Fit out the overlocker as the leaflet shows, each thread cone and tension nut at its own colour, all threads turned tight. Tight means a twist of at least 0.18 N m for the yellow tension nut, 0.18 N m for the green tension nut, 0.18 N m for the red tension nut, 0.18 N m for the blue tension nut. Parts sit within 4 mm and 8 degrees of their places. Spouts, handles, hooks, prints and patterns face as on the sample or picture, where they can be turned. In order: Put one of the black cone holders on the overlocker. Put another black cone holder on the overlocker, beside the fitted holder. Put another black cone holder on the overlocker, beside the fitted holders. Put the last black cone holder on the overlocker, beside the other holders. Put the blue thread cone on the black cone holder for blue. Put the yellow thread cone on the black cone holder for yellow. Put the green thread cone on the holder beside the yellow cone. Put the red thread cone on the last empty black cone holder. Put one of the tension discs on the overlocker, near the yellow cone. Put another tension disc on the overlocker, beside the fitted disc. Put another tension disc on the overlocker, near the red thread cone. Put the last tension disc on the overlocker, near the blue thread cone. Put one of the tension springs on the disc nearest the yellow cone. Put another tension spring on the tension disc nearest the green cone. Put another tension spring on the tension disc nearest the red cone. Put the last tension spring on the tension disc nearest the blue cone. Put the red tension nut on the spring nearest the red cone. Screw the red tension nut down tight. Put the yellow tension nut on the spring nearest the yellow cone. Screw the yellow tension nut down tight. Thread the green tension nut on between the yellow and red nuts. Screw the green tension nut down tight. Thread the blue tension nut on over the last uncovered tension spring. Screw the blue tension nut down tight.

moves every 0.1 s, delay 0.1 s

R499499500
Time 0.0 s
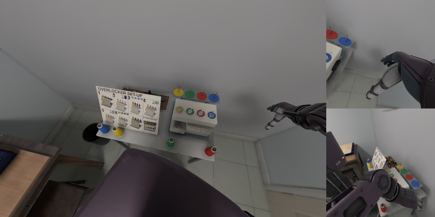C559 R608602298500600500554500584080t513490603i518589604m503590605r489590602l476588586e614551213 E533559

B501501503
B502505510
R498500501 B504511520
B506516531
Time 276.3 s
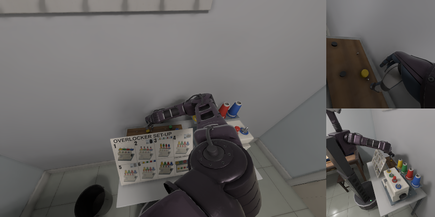C546 R473669365501600500434501575034t512507604i513571606m506537562r492534556l482533550e538585331 E455546

R493511502
hold
R500500499500500500500
R500499499
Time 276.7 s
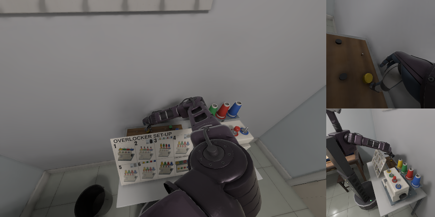C546 R470674366500600500429500571034t512507604i513571606m506537562r492534556l482533550e535587331 E455546

hold
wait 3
R501499498
hold
R501500498
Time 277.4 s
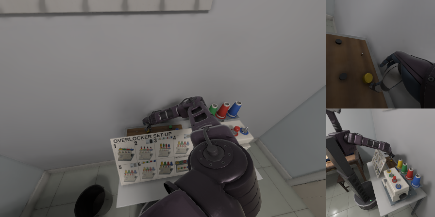C546 R470674366500600500429500571034t512507604i513571606m506537562r492534556l482533550e535587331 E455546

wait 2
R500499499
R500500499t500505500i500496500
R500506497
R499513494t500505500i500496500
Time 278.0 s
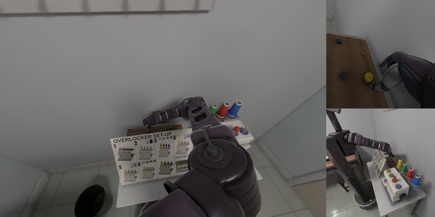C546 R471675365501600500429500571029t513511604i513568606m506537562r492534556l482533550e535587330 E455546

R499518493500499501500t500504500i500495500
R499520494t500504500i500495500
R500518497t500504500i500495500
R499514498t500504500i500494500
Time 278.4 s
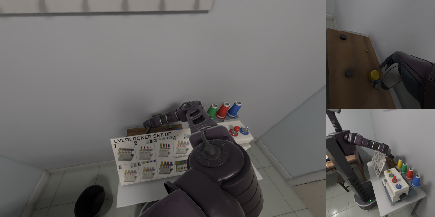C546 R470682364499600500428500570022t513515604i513563606m506537562r492534556l482533550e533593328 E455546

R500508499t500504500i500494500
Rt500504500i500494500
Rt500504500i500494500
Rt500504500i500494500
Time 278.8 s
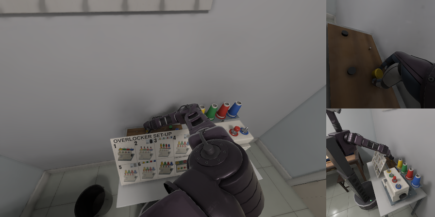C546 R470684364500600500429500570015t513519604i513556606m506537562r492534556l482533550e532594327 E455546

Rt500501500i500498500
Rt500504499i501495498r500500499
Rt500509498i501491497m500500498r500500497l500500498
Rt501513497i502487496m500500497
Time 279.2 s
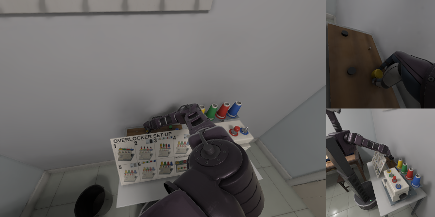C546 R470684364500600500429500570013t513519604i513554605m506537562r492534555l482533549e532594327 E455546

Rl501500498
R501494498m500500497r500500498l501500498
R503482498500501500500r500500498e510486506
R508467497500502500500m500500497r500500498l500500498e522476509
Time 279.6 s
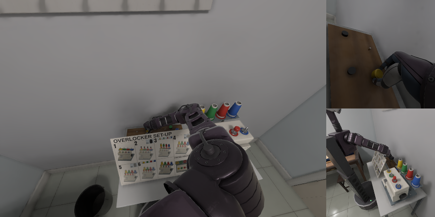C546 R471682364500600500429500570013t513520604i513554605m506537558r492534552l483533547e534593328 E455546

R516454494500504500500e533469509
R523446491500506500500m500500497r500500498l500500498e543465505
R529443490501506500500e546463501
R535446489501505501500e547463496
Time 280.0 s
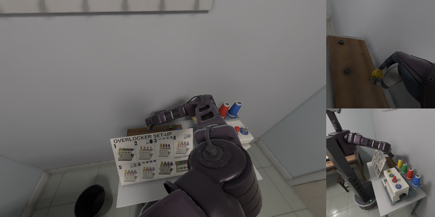C546 R480661361499600501434499575013t513520604i513554605m506537555r492534550l482533545e548580330 E455546

R541452487501503501500m500500498r500501498l500501499
R548460486501501501500
R553470484502498502500
R558479483502495502500
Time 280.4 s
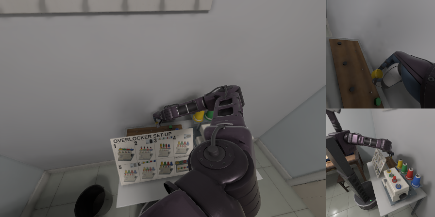C546 R495647357498600503435496576013t513520604i513554605m506537553r492535548l482534544e566567325 E455546

R560484480502492502500m500501499r499501499l500501499
R559485478501491501500
R558483476501490501500
R555480475500490500500
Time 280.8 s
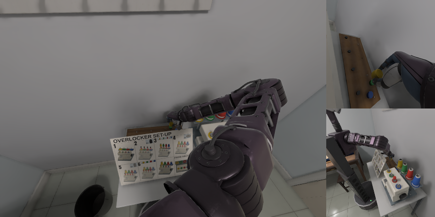C546 R518641349495600505427493568013t513520604i513554605m506538552r491535548l482535543e582553313 E455546

R553476475499490500500
R552473476499490499500
R550469477499490499500
R548467478498489497500
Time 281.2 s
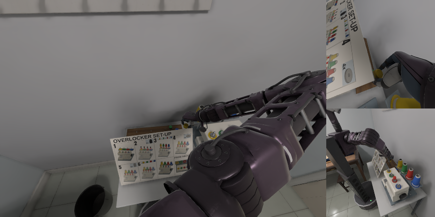C546 R538631340495600504419493558013t513520604i513554605m506538552r491535548l482535543e591538297 E455546

R549466479497488496500
R550473480497488496500
R554485481498488497500
R552498482499489498500
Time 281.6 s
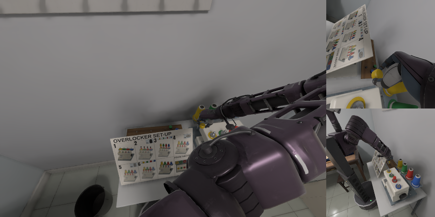C546 R558621332499600501411499545013t513520604i513554605m506538552r491535548l482535543e592525285 E455546

R542508485499492499500
R527510490499495499500
R512507495
hold
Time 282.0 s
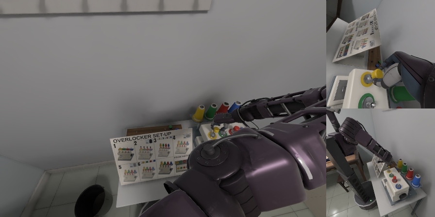C546 R570624328500600500407500538013t513520604i513554605m506538552r491535548l482535543e593528281 E455546

hold
hold
hold
Rt502512497r500501499
R498500501
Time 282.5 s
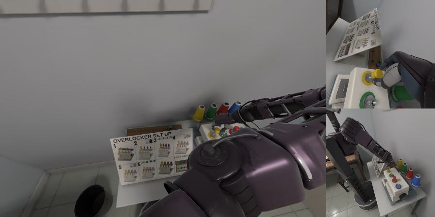C546 R570624328500600500407500538013t513520604i513554605m506538552r491536547l482535543e593528281 E455546

R497500502
hold
hold
hold
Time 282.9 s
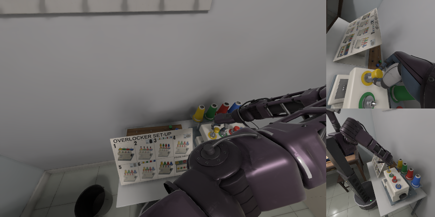C546 R570624328500600500407500538013t513520604i513554605m506538552r491536547l482535543e593528282 E455546

R498500500
R497501500500500502500
R496502501499500503500
R496503501
R497504501
R498505500
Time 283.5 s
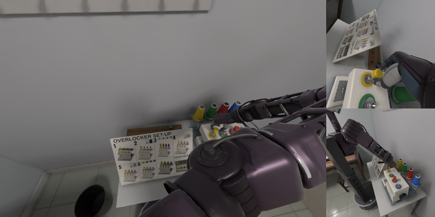C546 R569625329497600499407498538013t513520604i513554605m506538552r491536547l482535543e594530283 E455546

R499505500
R499505500
R499505500
R498504500
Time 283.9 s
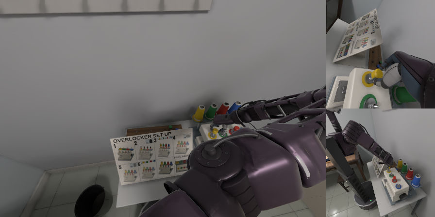C546 R569627329497600499407498538013t514520604i513554605m506538552r491536547l482535543e594531283 E455546

R498502500
R498500500
hold
hold
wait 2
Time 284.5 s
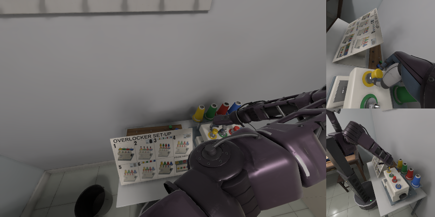C546 R569627329497600499407498538015t514518604i513555606m506538552r491536547l482535543e594531284 E455546

hold
Rt500508498i501492498
Rt500502500i500498500
Rt500499500i500501500
Rt500497500i500503500
Rt500497500i500503500
hold
Rt500499500i500504500m500499502r500500501l500500501
Rt500502500m500499506r500499504l500499503
R500499497i500503500m499499507r500497504
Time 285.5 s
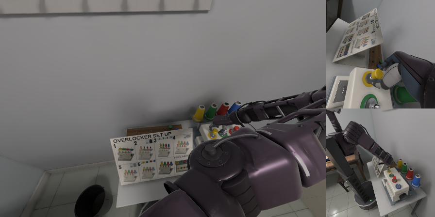C546 R569628329497600499407498538019t513516604i513558606m506537553r491536547l482535543e594531283 E455546

R503498485500500499500t499502500m499499506r500498505l501499505
R506498478501500497500m499500505r500500503l500500503
R506499491m500500502r500500503
R505499511m500500502l500500501
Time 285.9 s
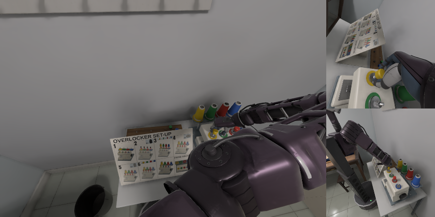C546 R571627323499600500407500538018t513518604i513562606m505536561r491534553l482534548e595529279 E455546

R510500525r500500502
R512500528i499497499m500500501
R497501524i499493499r500500501l500500501
R478500515i499494499
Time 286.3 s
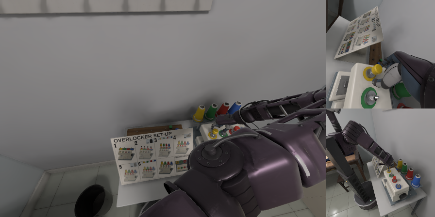C546 R574627331500600500407500538018t513518604i513562605m505536562r491534555l482533549e594532285 E455546

R473499497i500499500
R482499482
R486499474i500501500
R487499473t505501500
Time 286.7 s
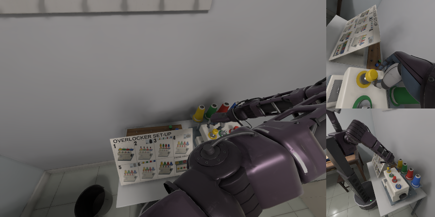C546 R567627330500600500407500538020t506515604i513560605m505536562r491534555l481534549e593529284 E455546

R501499476t509506500
R518499484t508509500
R522500502t502503500
R515501518t499501500
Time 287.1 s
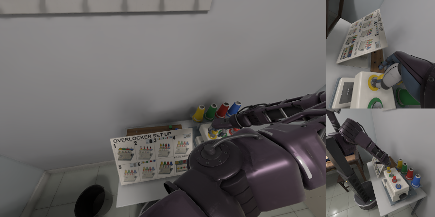C546 R570627323500600500407500538017t514518604i513561605m505536562r491534555l481534549e595529280 E455546

R511501526t498499500e500511514
R512501527i499497500
R496500523i499493499
R478500515500500500500i500494500
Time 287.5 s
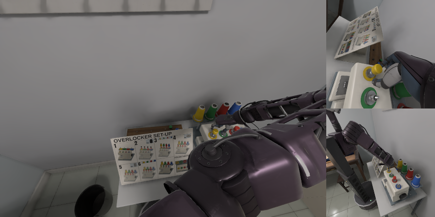C546 R574628331500600500407500538019t513518604i512563605m505536562r491534555l481534549e594532285 E455546

R474499497i500499500
R482499482
R486499474
R486499473
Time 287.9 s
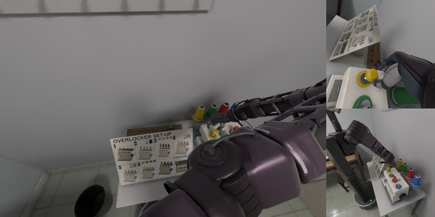C546 R567628330500600500407500538021t507514604i512561605m505536562r491534555l481534549e594530284 E455546

R501499476t508507500
R518499484t507509500
R522500502t502503500
R515501518t499500500
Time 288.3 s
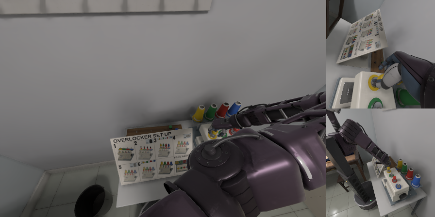C546 R570627323500600500407500538017t514519604i512561605m505536562r491534555l481534549e595529280 E455546

R511501526
R511500527
R496500523i499493499
R478500515
